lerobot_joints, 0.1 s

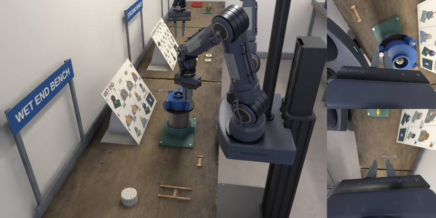R joints -16 5 -15 84 -19 92 81, 402 -307 402, 0 0 -100, 99 15 0, 25. L joints -31 20 8 119 -22 56 -63, 316 45 219, 0 -1 -100, 90 -44 0, 12. Torso joints 528. Base. Camera 181 1218 888, 18 -84 -52, -98 -19 -3
{"right_j1.pos": -15.7, "right_j2.pos": 5.2, "right_j3.pos": -14.9, "right_j4.pos": 83.8, "right_j5.pos": -18.5, "right_j6.pos": 91.6, "right_j7.pos": 81.5, "right_grip.pos": 23, "left_j1.pos": -30.9, "left_j2.pos": 20.2, "left_j3.pos": 7.6, "left_j4.pos": 118.9, "left_j5.pos": -21.8, "left_j6.pos": 55.8, "left_j7.pos": -62.9, "left_grip.pos": 11, "t1.pos": 527.6, "forward.pos": 0.0, "left.pos": 0.0, "turn_left.pos": 0.0}

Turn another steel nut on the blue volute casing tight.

{"right_j1.pos": -15.7, "right_j2.pos": 5.2, "right_j3.pos": -14.9, "right_j4.pos": 83.7, "right_j5.pos": -18.5, "right_j6.pos": 91.6, "right_j7.pos": 81.5, "right_grip.pos": 23, "left_j1.pos": -31.0, "left_j2.pos": 20.4, "left_j3.pos": 7.4, "left_j4.pos": 118.8, "left_j5.pos": -21.7, "left_j6.pos": 55.8, "left_j7.pos": -62.1, "left_grip.pos": 23, "t1.pos": 527.4, "forward.pos": -0.1, "left.pos": 0.1, "turn_left.pos": 0.0}
